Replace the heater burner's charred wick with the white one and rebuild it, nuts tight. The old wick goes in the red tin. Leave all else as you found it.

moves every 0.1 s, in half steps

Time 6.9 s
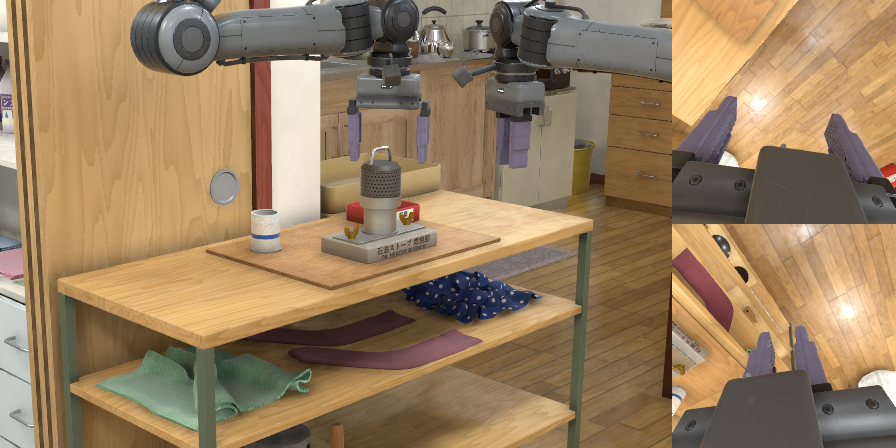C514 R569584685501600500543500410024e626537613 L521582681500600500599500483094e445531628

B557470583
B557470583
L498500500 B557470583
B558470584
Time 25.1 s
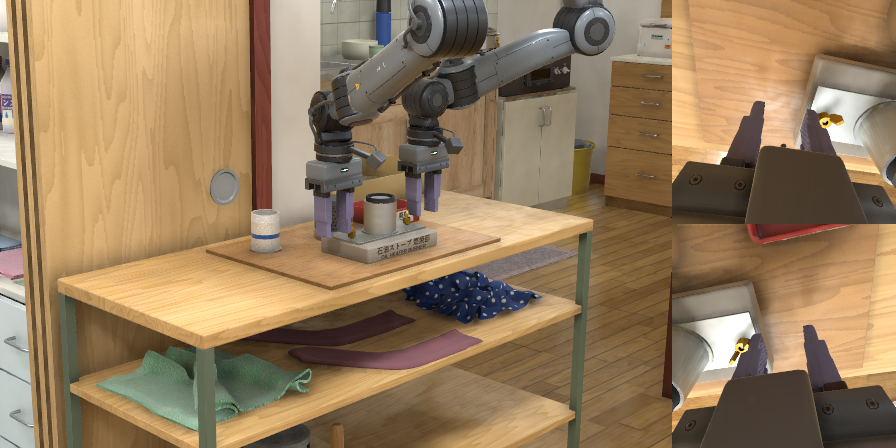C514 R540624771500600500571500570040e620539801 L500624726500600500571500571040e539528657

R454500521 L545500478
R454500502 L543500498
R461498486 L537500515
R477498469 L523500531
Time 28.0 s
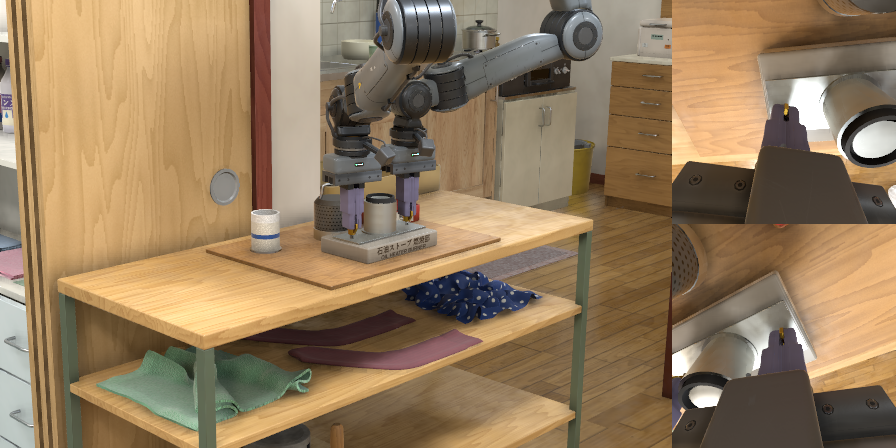C514 R533623762500600500588500548003e613541795 L507623735500600500588500548003e529530656

R505482504500498500500 L495484496500498500500
R511468510500494500500 L488470488500494500500
R529478529500482500500 L472478473500484500500
R546496545500472500500 L456494459500472500500
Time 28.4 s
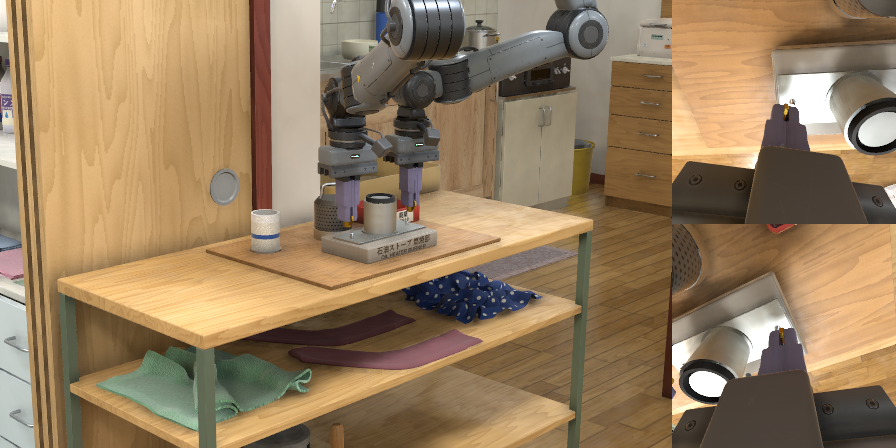C514 R536619765500600500584500554003e618540797 L503619732500600500585500553003e533528654

R550508549500468500500 L453506453500466500500
R545516543500468500500e533486532 L455516457498468501500
R527538530502480499500e510492529 L467538468498480501500
R515556521e491500517 L481556484
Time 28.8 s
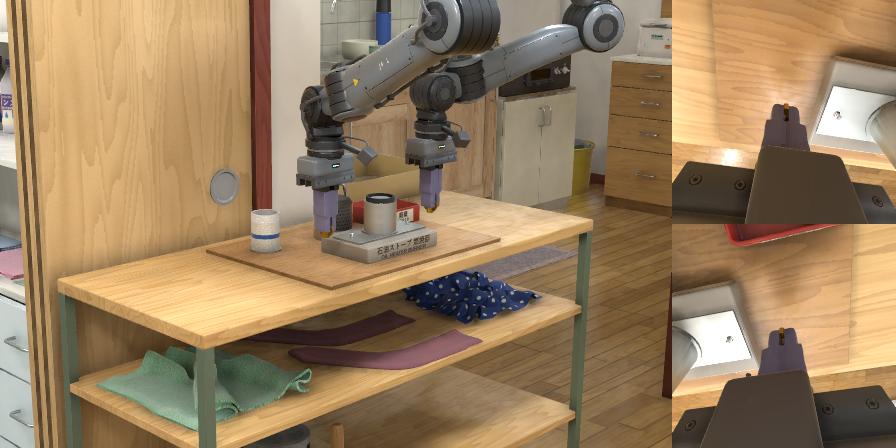C514 R545623774500600501571499570003e625537803 L495623724500600500571500570003e543527659

R508550505 L490550492
R503534501 L498534497
R498524501 L500524500
R500520500 L501518502
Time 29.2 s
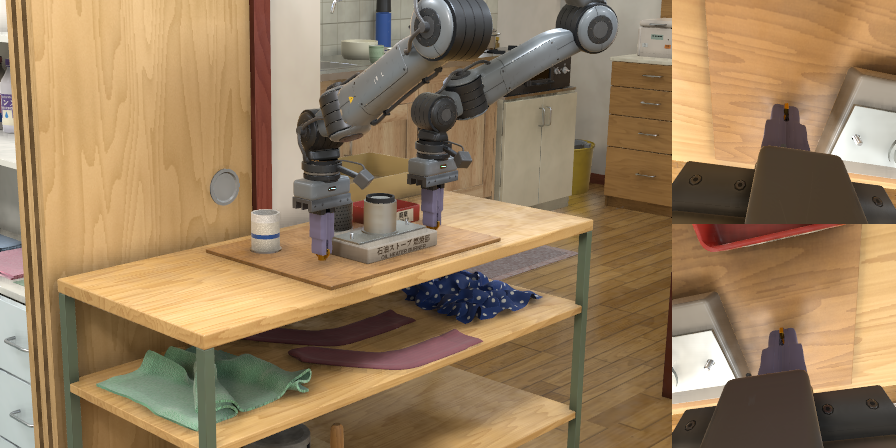C514 R546632775500600501571499570003e622538804 L494632722500600500571500570003e541529662

L500510500
R500502500 L500504500
hold
hold
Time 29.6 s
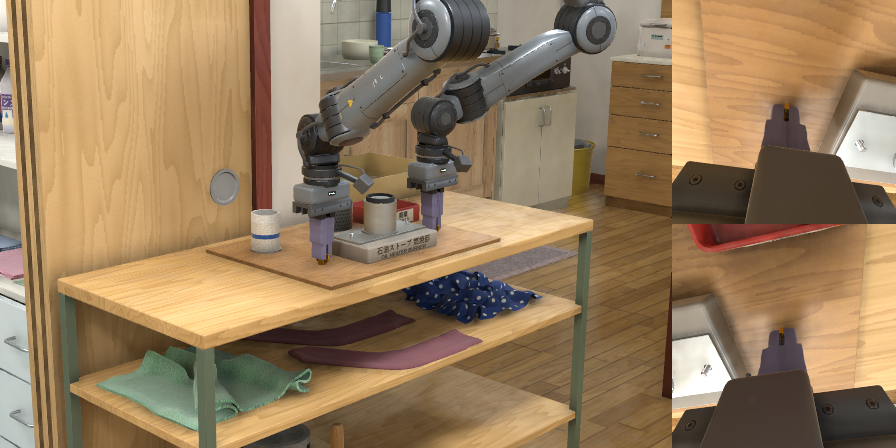C514 R546633775500600501571499570003e622538804 L494633722500600500571500570003e540530662

R500500500498500501519 L500500500500500500519
hold
hold
hold
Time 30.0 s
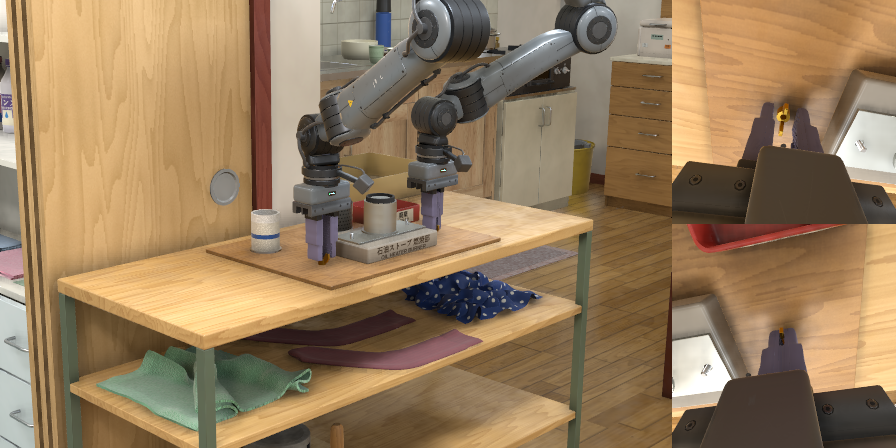C514 R546633775500600500571500570004e622538803 L494633722500600500571500570022e540530662

hold
hold
hold
hold
R500488500 L500490500
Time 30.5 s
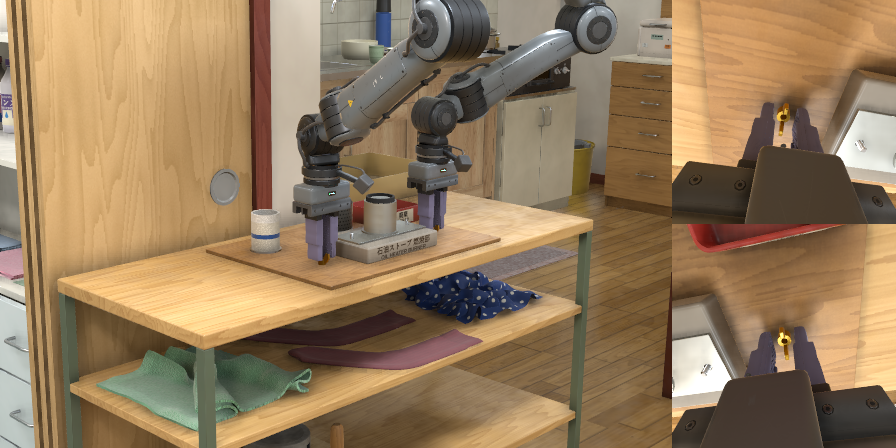C514 R546633775500600500571500570022e622538803 L494633722500600500571500570022e540530662

R500462500 L501472502
R499434498500500500540 L500450500
R500408500502500499540 L502430499
R490404487502500499540 L499422498500500500540
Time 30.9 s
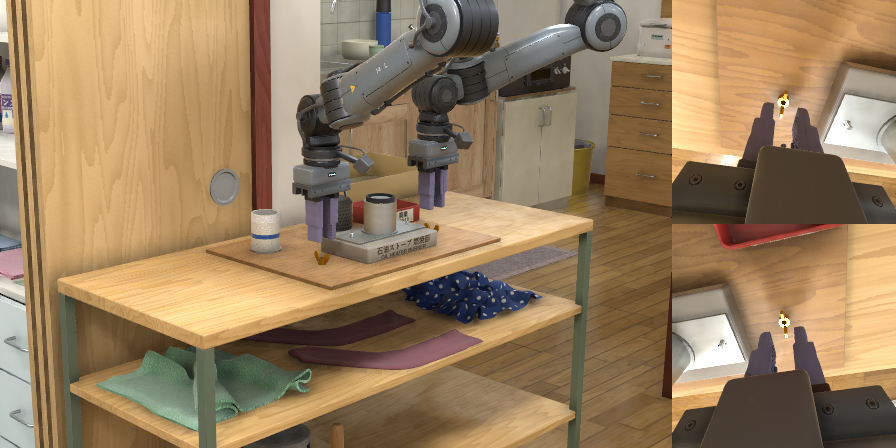C514 R546620775500600500571500570022e627537802 L494623723500600500571500570022e544527659

R470418469500500500540 L498422497500500500540
R446446449500500500540 L497430495500500500540
R430476430500500500540 L495448496500500500540
R424496424500500500530 L496470498500500500540
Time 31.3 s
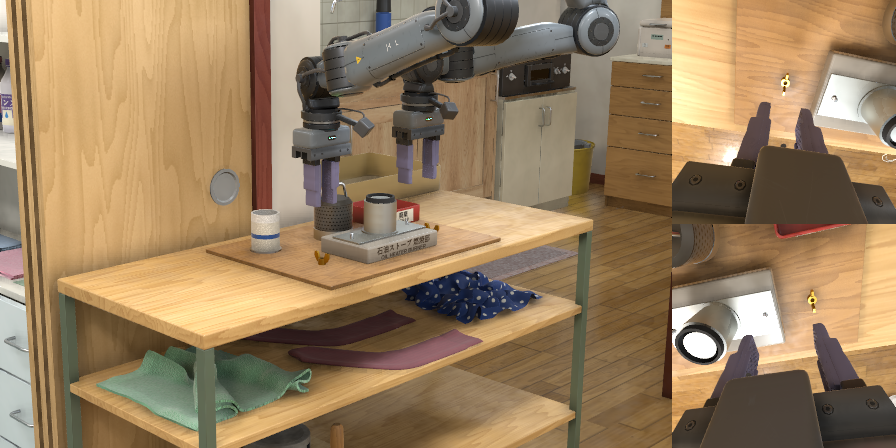C514 R536607764500600500571500570066e619540797 L493608722500600500571500570036e550523658

R424502424 L499488498500500500540
R434502432
R449502449
R470502469
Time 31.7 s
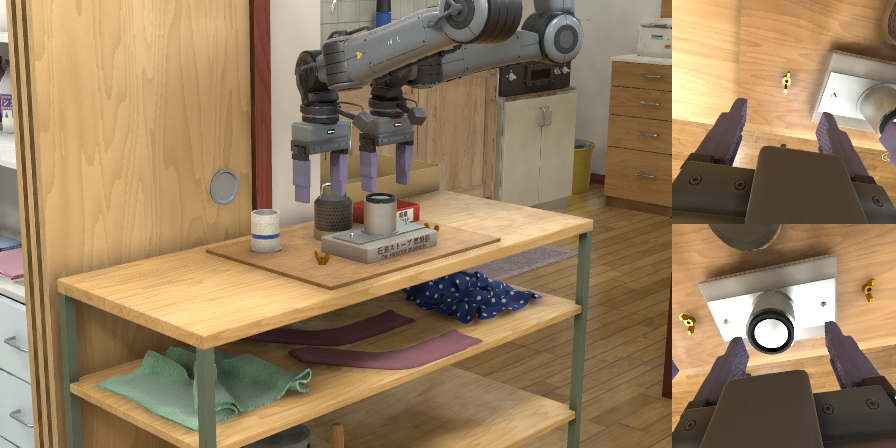C514 R522608750500600501571500570082e602542790 L493606722500600500571500570076e551523658

R488500488
hold
hold
hold
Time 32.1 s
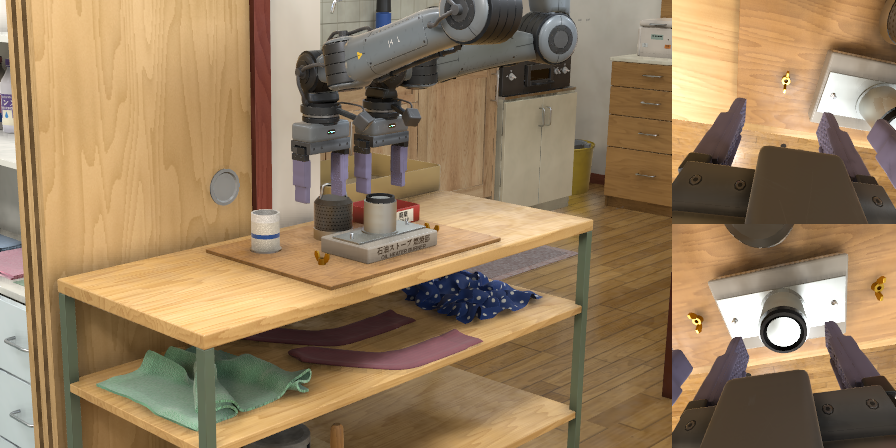C514 R520608748500600500571500570082e600543789 L493607722500600500571500570076e551523658

hold
hold
R500520500
R500542500
R500560500
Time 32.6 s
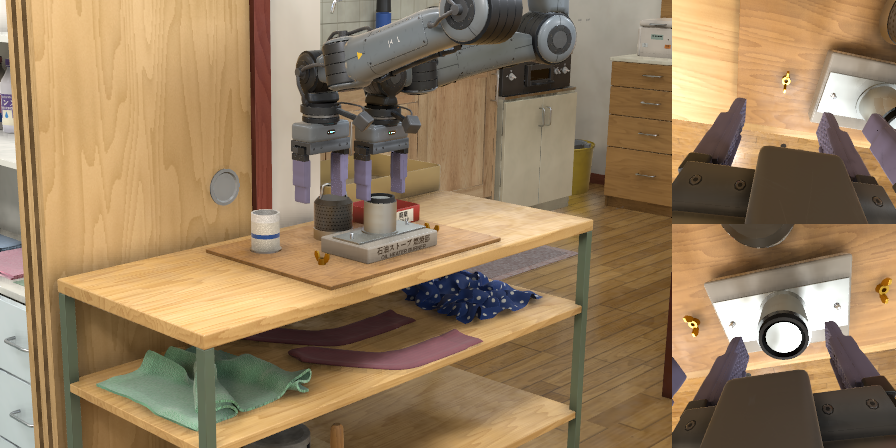C514 R520613748500600500571500570082e599543790 L493607722500600500571500570076e551523658

R498568501
R498560501e478500506
R500544500
R500522500
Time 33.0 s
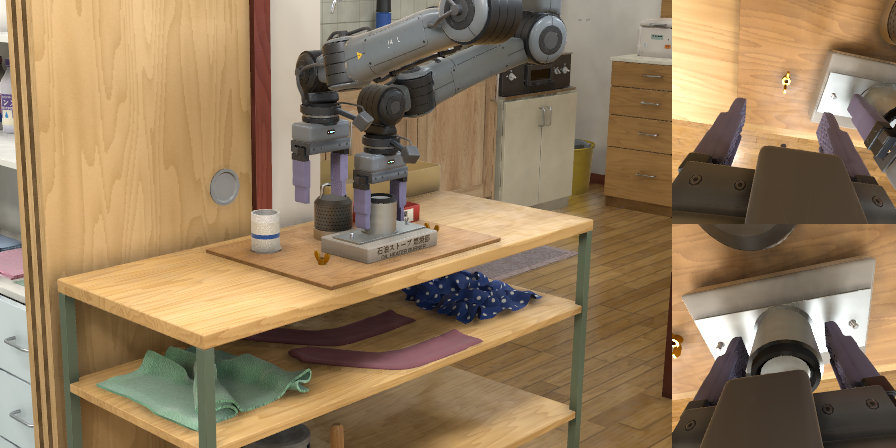C514 R520625748500600501571500570082e595542791 L493607722500600500571500570076e551523658

R500506500
hold
R500500500500500500460
R500500500500500500460
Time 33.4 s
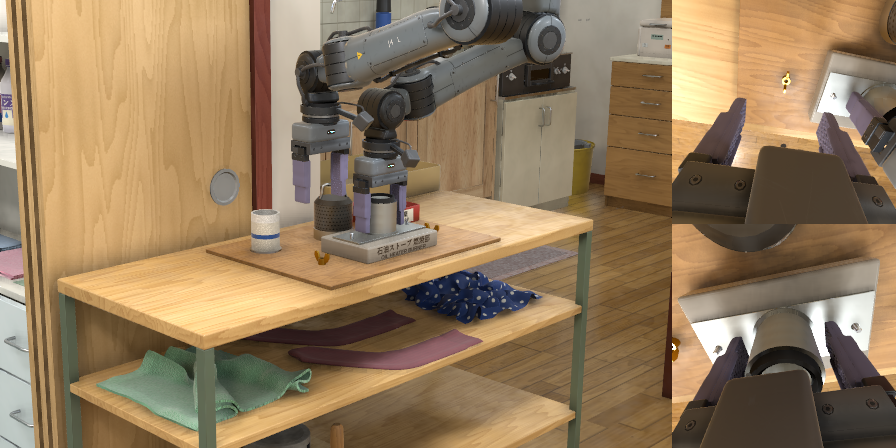C514 R520626748500600500571500570082e595542791 L493607722500600500571500570076e551523658

R500500500500500500460
R500500500500500500460
R500500500500500500460
R500500500500500500490
R500500500500500500490
R500500500500500500490
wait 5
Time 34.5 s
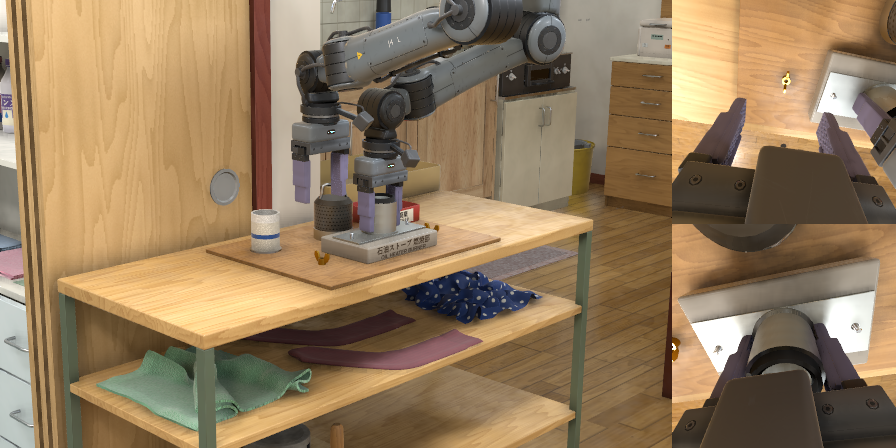C514 R520626748500600500571500570060e595542791 L493607722500600500571500570076e551523658

R500476500
R500450500
R500432500
R502424499
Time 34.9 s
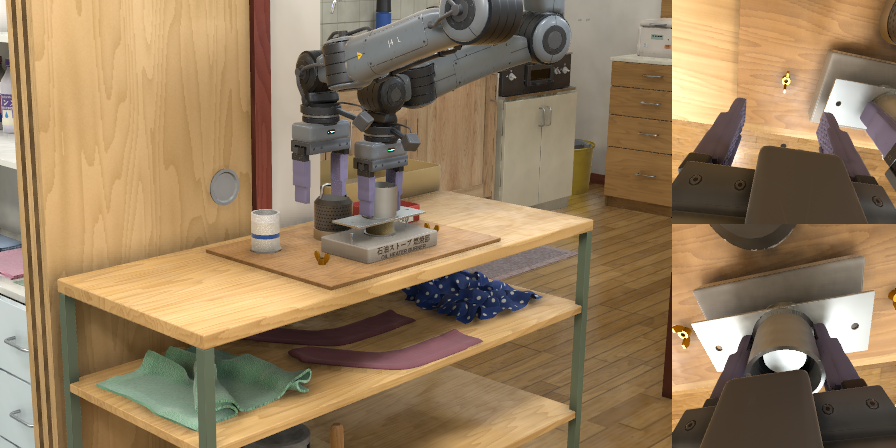C514 R520617748500600500571500570060e598543790 L493607722500600500571500570076e551523658

R503422501
R511428507
R542454524
R575482539
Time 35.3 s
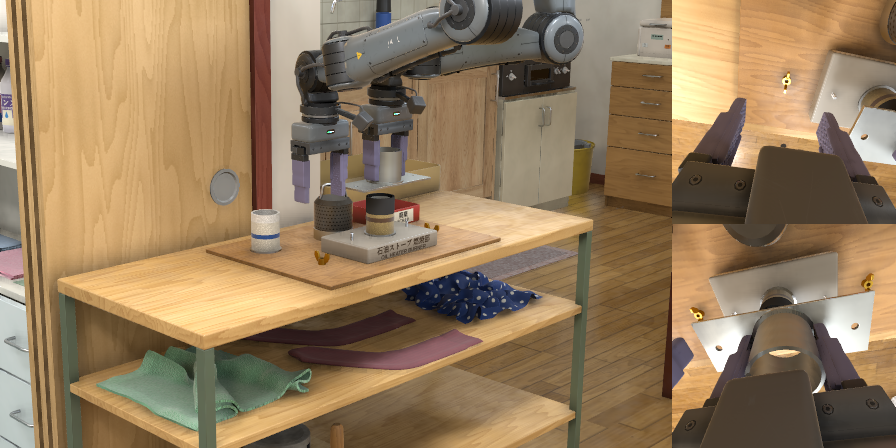C514 R524602751500600500571500570060e605542791 L493606722500600500571500570076e551523658

R592498548
R594502551 L502500503
R594502551 L511500514
R595502550 L526502528
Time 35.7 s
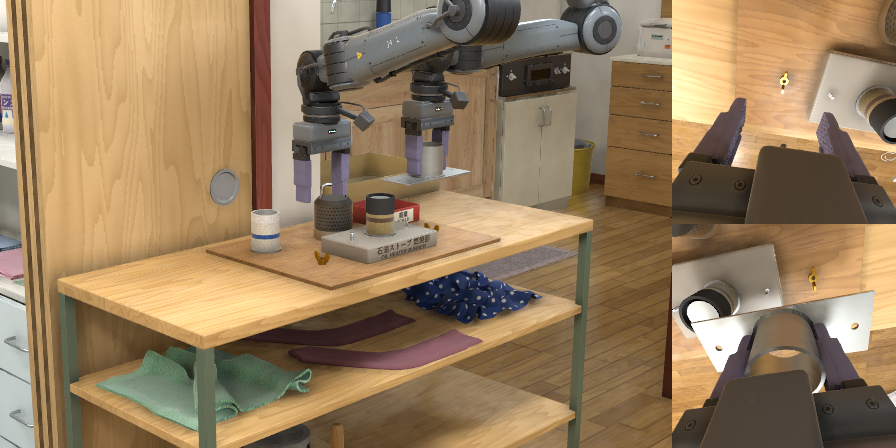C514 R545602761500600500571500570060e626538800 L494607723500600500571500570076e549523657

R593500549 L545502543
R584500547 L556502558
R568500536 L561502563
R549500527 L564504564
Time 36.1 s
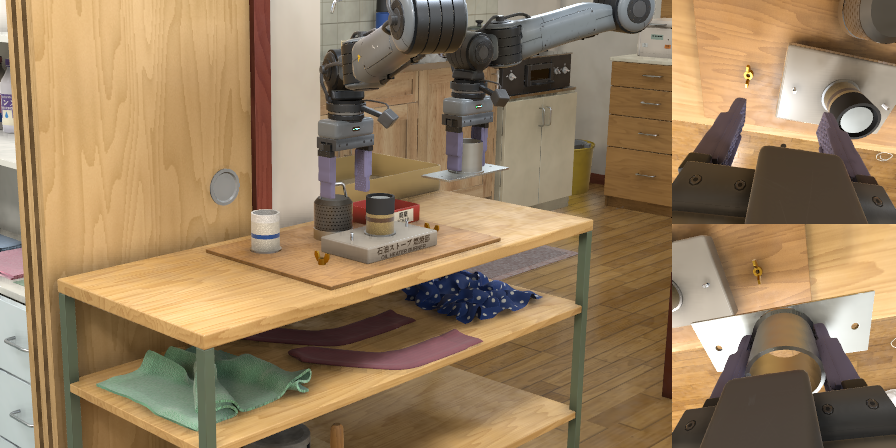C514 R563602771500600500571500570060e642528810 L506607735500600500571500570076e529526651

R524500513 L562504561
L558502558
L547502547
L533502532
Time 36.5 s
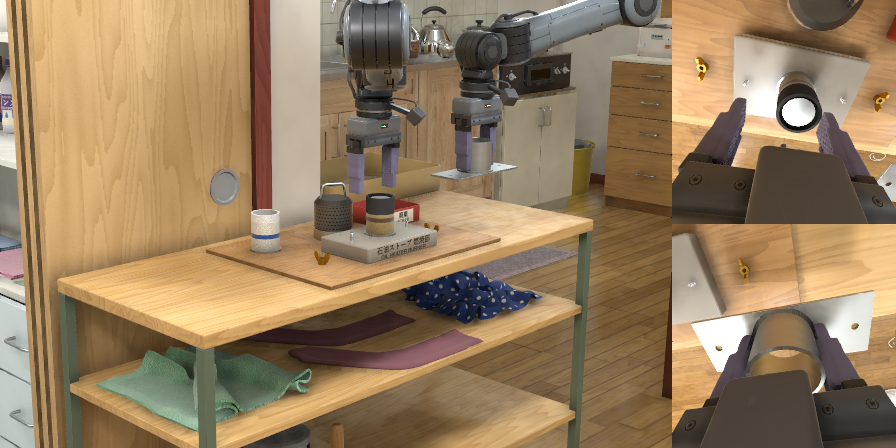C514 R566602773500600500571500570060e645526811 L517608746499600500571501570076e513532659

L519500516
hold
hold
hold
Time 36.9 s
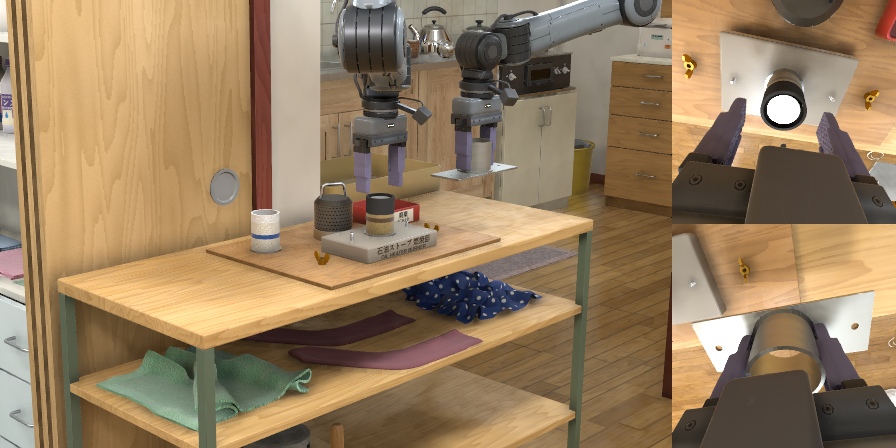C514 R566602773500600500571500570060e645526811 L520608749500600500571500570076e513533661

L502524499
L502550499
L502556499
L502548499500500500500
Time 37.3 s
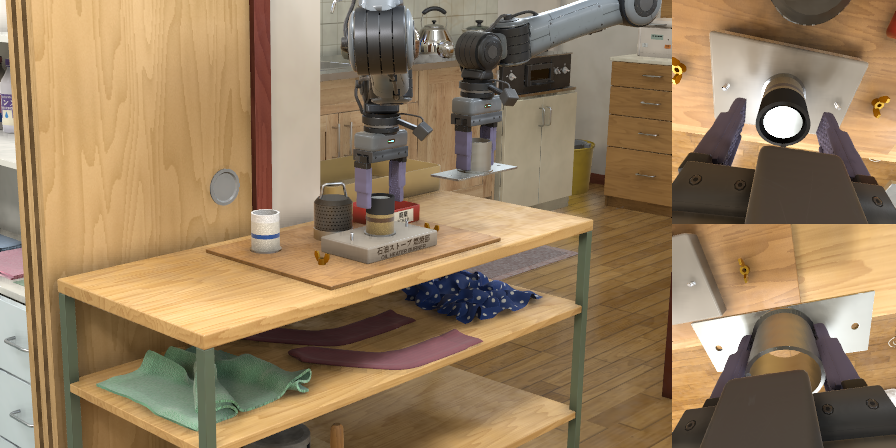C514 R566602773500600500571500570060e645526811 L520616748500600500571500570076e516534662

L500528500
hold
hold
L499500498500500500460
L500500500500500500460
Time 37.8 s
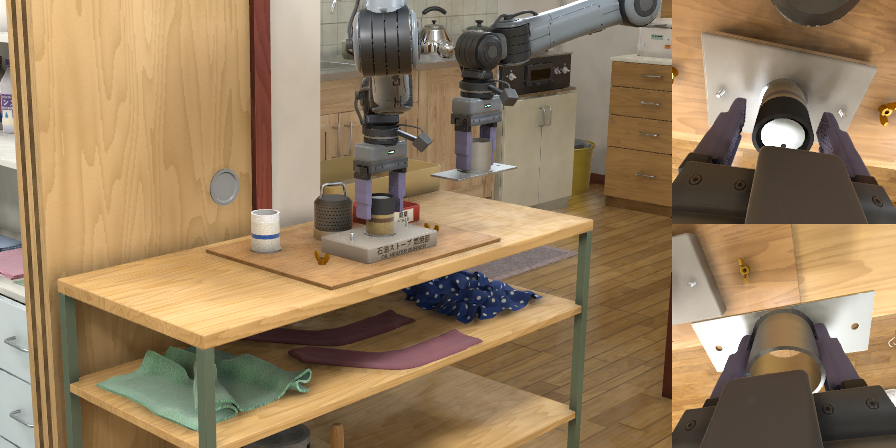C514 R566602773500600500571500570060e645526811 L520620748500600500571500570076e518535663

L500500500500500500460
hold
hold
L500500500500500500460
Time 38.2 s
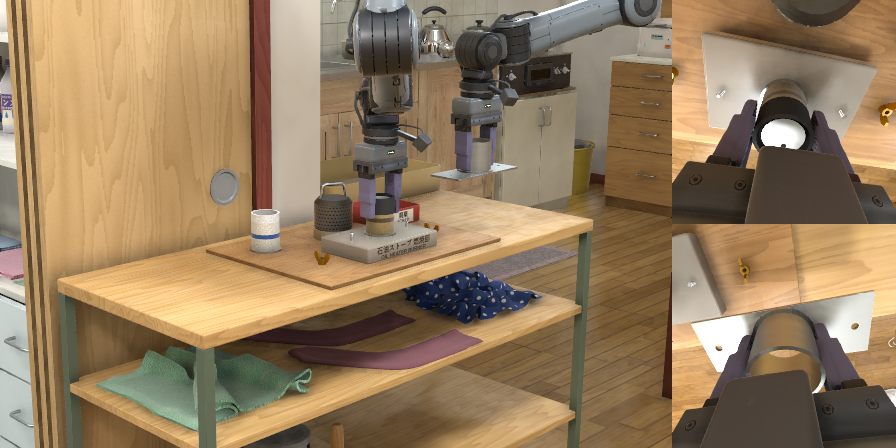C514 R566602773500600500571500570060e645526811 L520620748500600500571500570052e518535663

L500500500500500500460
L500500500500500500490
L500500500500500500490
L500500500500500500490
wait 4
L500478500
L500452500
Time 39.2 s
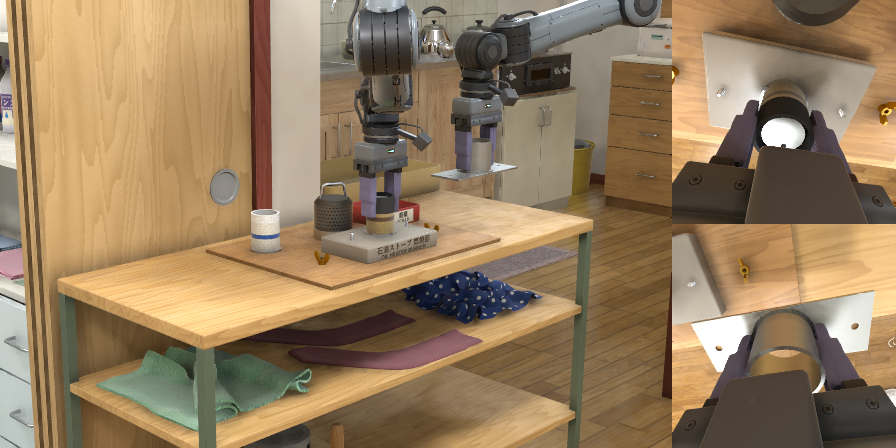C514 R566602773500600500571500570060e645526811 L520618748500600500571500570052e517534663

L500434500
L499424503
L500422507
L500430519
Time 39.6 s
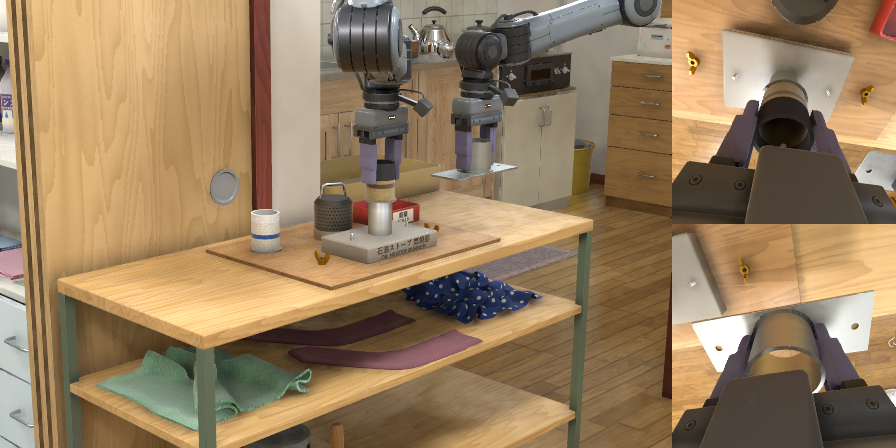C514 R566602773500600500571500570060e645526811 L520602749500600500571500570052e510533661

L504458554
L507488585
L510508602
L507518601
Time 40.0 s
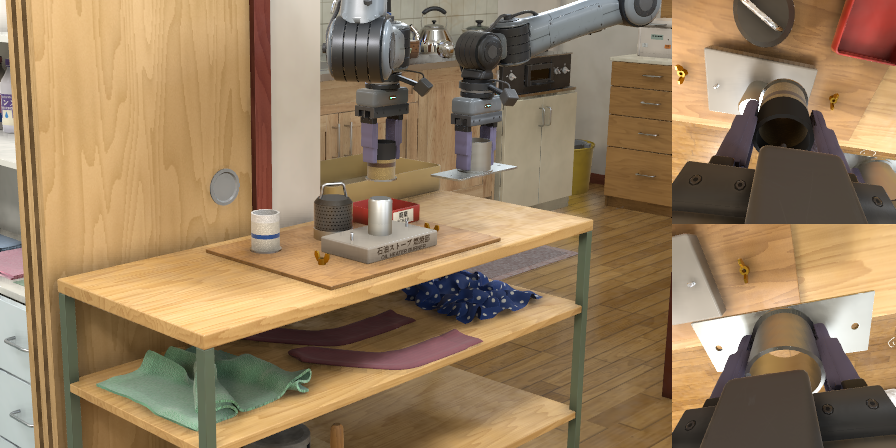C514 R566602773500600500571500570060e645526811 L521598765500600500571500570052e509539676

L507524596
L507526596
L507528596
L506530595
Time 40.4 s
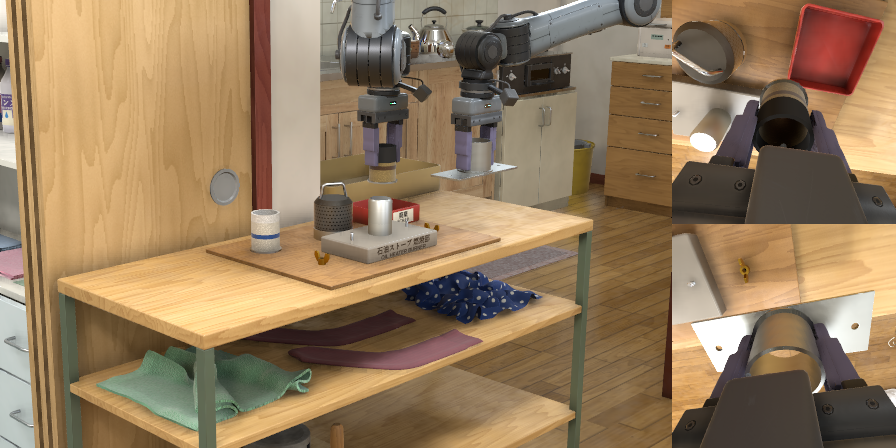C514 R566602773500600500571500570060e645526811 L523604786500600499571500570052e514543697

L505532590
L504534581
L504536554
L502536522
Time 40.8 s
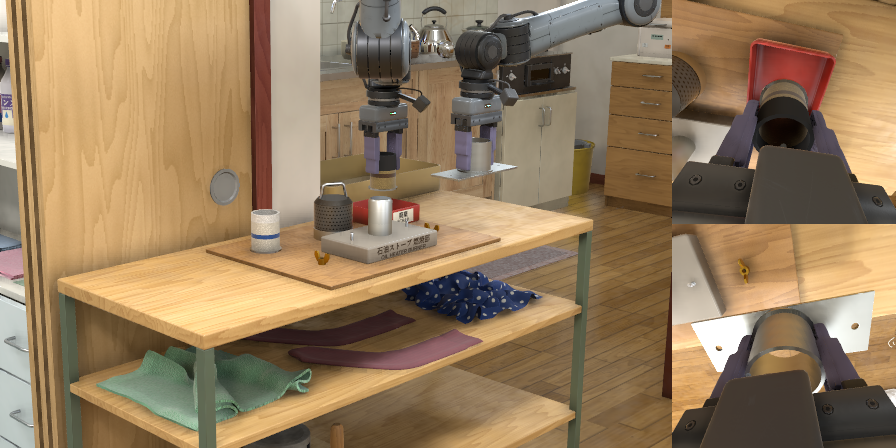C514 R566602773500600500571500570060e645526811 L524611803500600500571500570052e518541714

L501524502
hold
L500500500
hold
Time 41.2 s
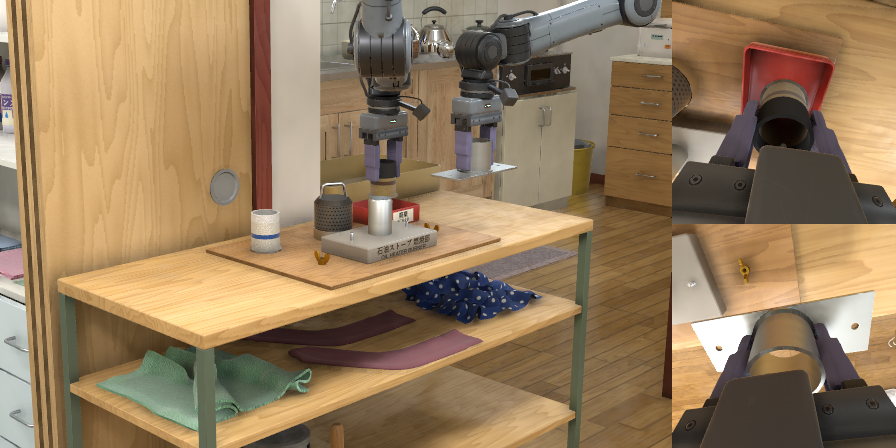C514 R566602773500600500571500570060e645526811 L524614803500600500571500570052e519541715

L500504500
L500522500
L500540500
L500542500
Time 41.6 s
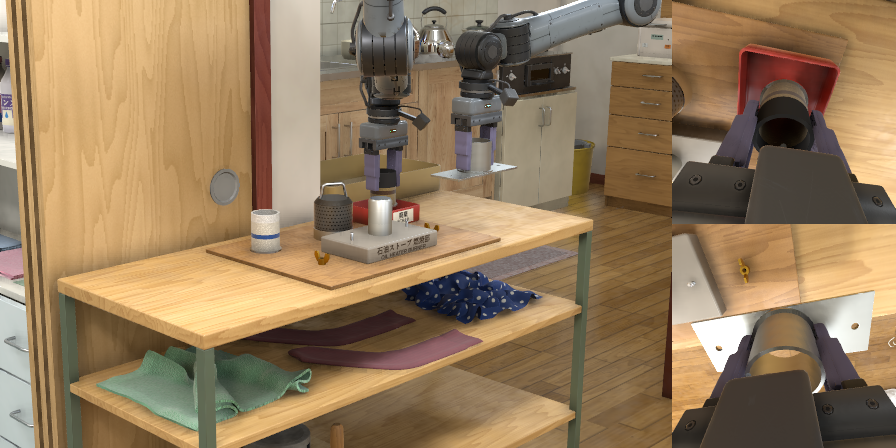C514 R566602773500600500571500570060e645526811 L524620803500600500571500570052e520541716

L500536500
L500528500
L500524500
L500514500
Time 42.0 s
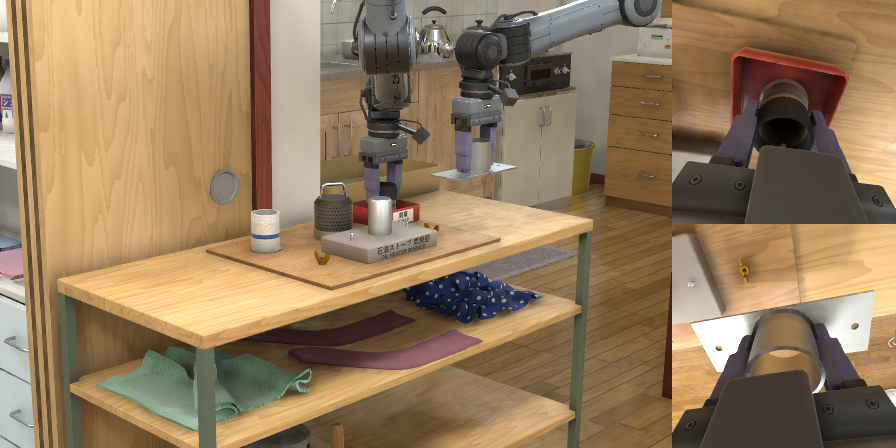C514 R566602773500600500571500570060e645526811 L524627803500600500571500570052e521540719

hold
hold
L499500498500500500522
hold
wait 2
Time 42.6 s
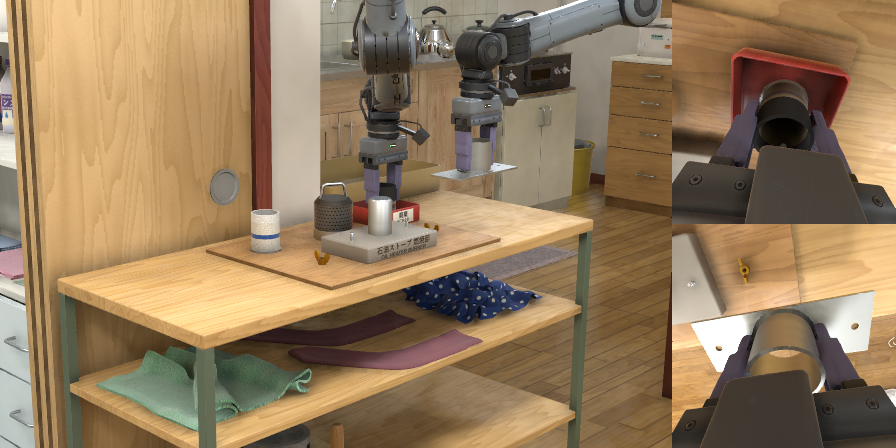C514 R566602773500600500571500570060e645526811 L524627803500600500571500570055e521540719

hold
hold
L500496500
L500478500
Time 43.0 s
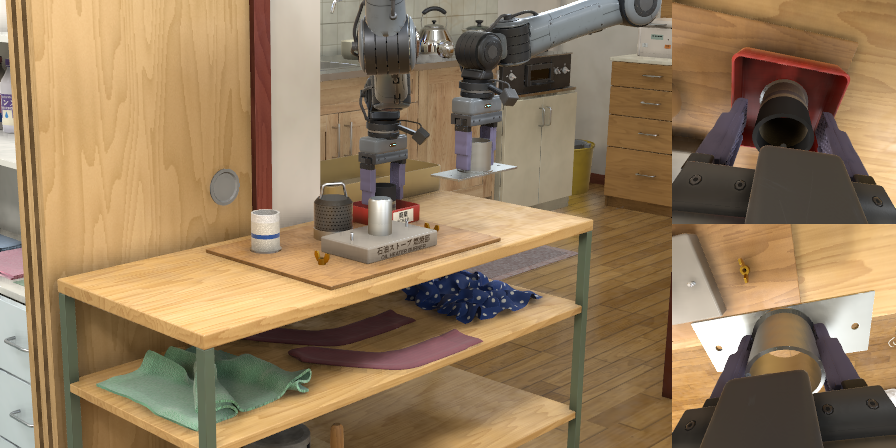C514 R566602773500600500571500570060e645526811 L524626803500600500571500570074e521540718

L499456498
L490436492
L479426480
L459436459
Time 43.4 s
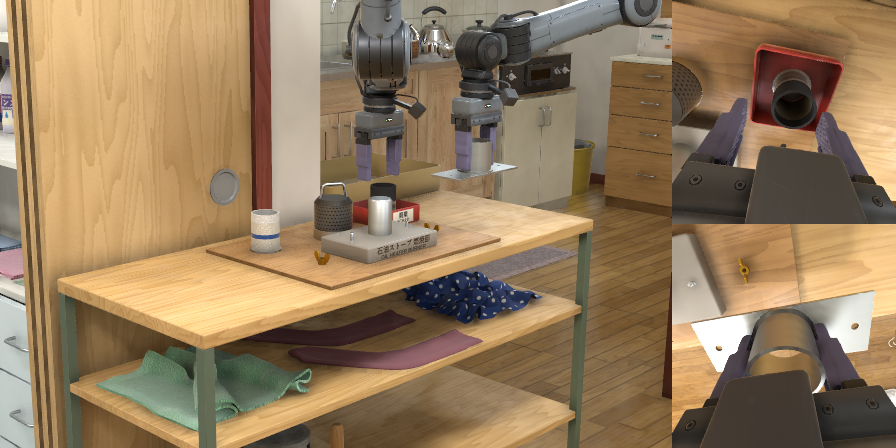C514 R566602773500600500571500570060e645526811 L521611800500600500571500570074e518542712

L442452442
L434466432
L431474432
L428486431
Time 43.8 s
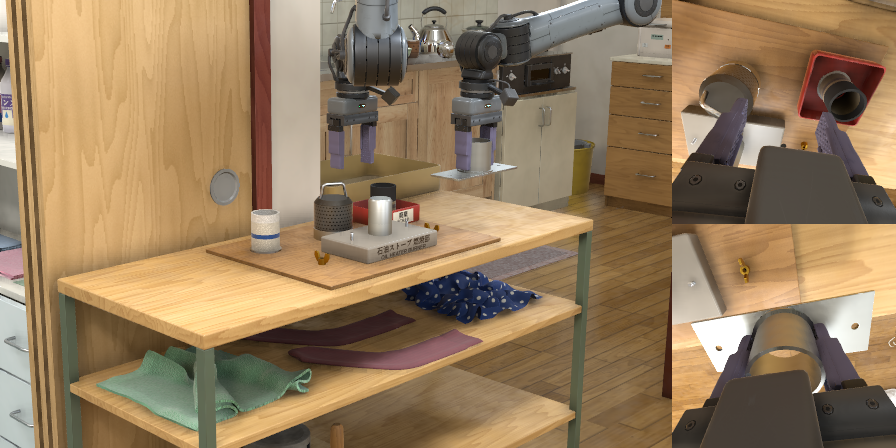C514 R566602773500600500571500570060e645526811 L506604786500600500571500570074e515543698

L427496429
L429500428
L429500428
L427502429
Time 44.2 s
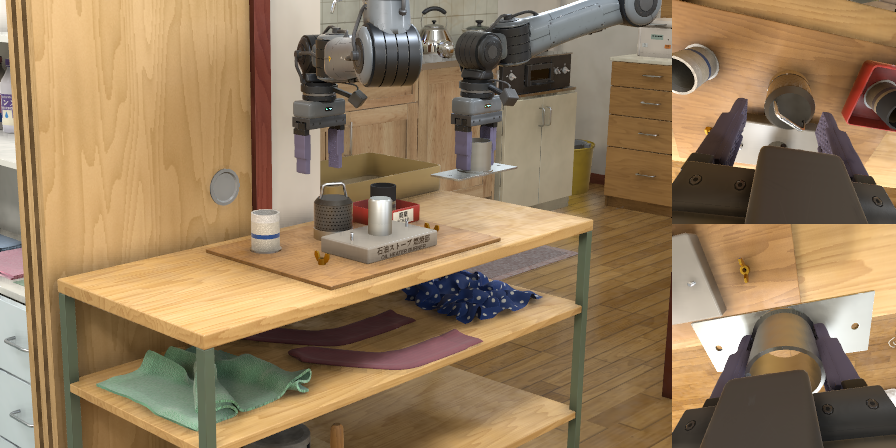C514 R566602773500600500571500570060e645526811 L490604770500600500571500570074e519541686

L428506431
L431514432
L432522433
L436530436
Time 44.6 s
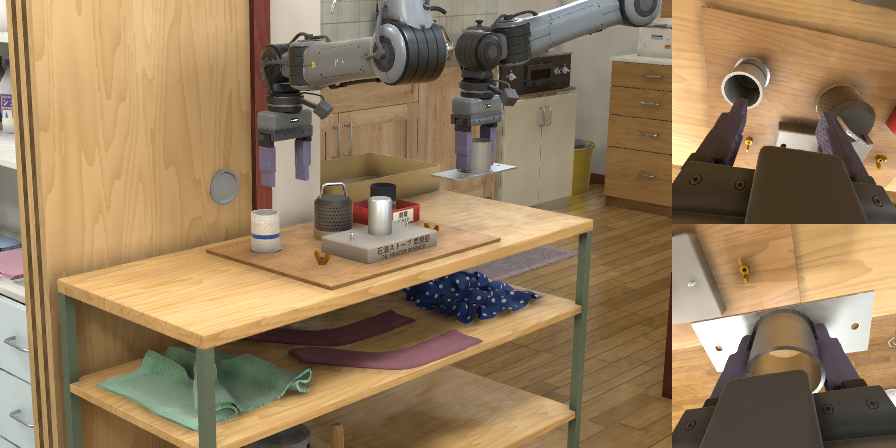C514 R566602773500600500571500570060e645526811 L475608755500600500571500570074e527540682

L442534442
L461538463
L483538483
L495524496
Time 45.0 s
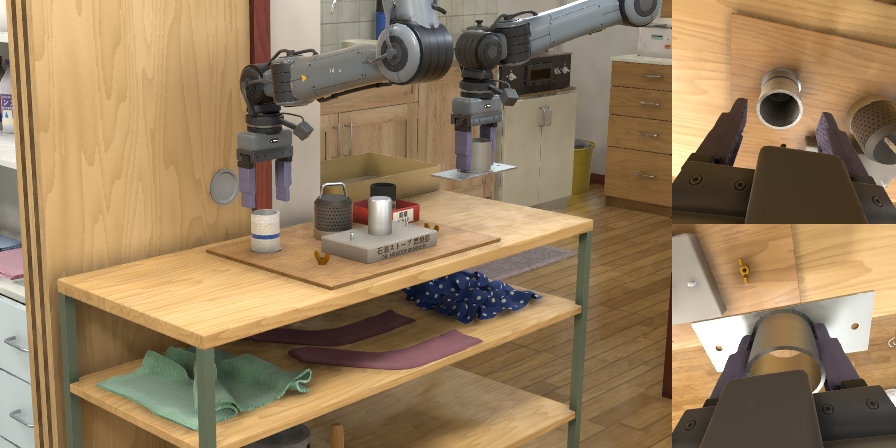C514 R566602773500600500571500570060e645526811 L468616748500600500571500570074e530540685

hold
hold
hold
L498524497
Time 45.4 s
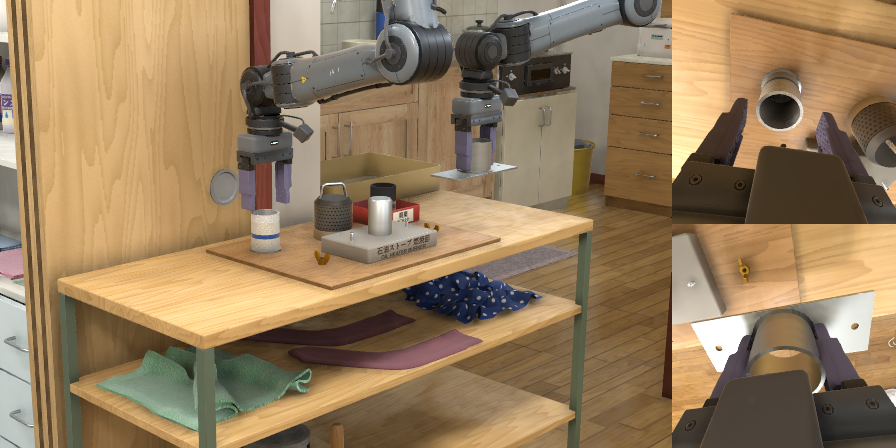C514 R566602773500600500571500570060e645526811 L468616748500600500571500570074e529540685

L498546492
L500552496
L500546500
L500528500
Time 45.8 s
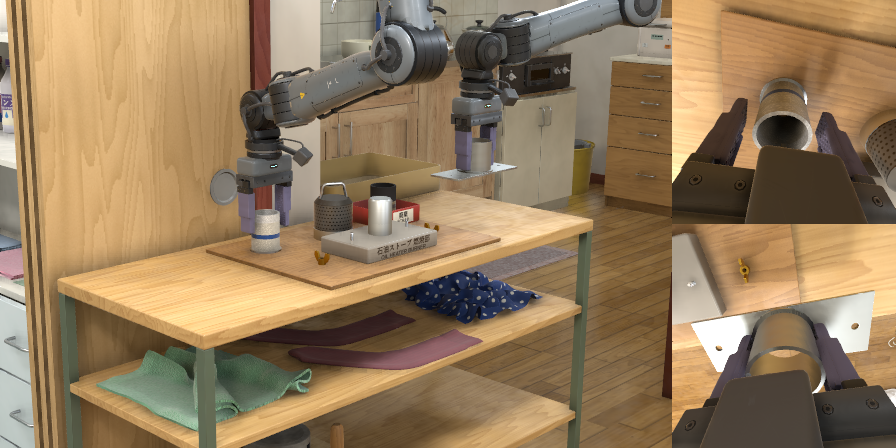C514 R566602773500600500571500570060e645526811 L468627747500600500571500570074e528541686

hold
hold
L500500500500500500460
L500500500500500500460
L500500500500500500460
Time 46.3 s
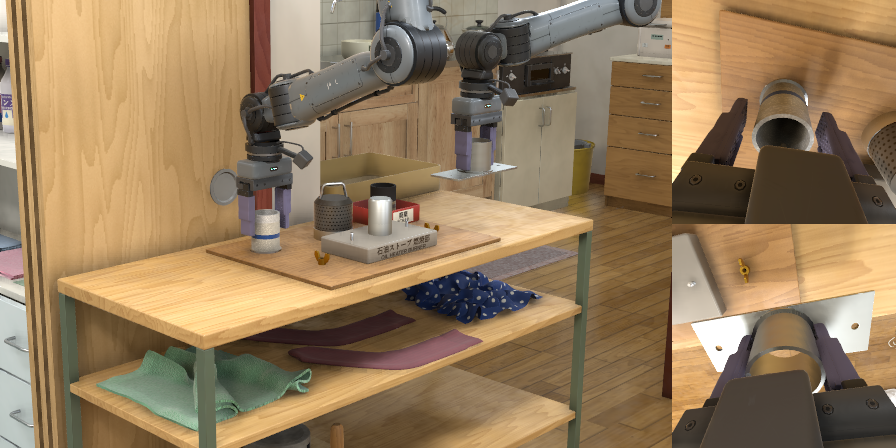C514 R566602773500600500571500570060e645526811 L468627747500600500571500570073e527541687

hold
L500500500500500500460
L500500500500500500460
L500500500500500500490
L500500500500500500490
L500500500500500500490
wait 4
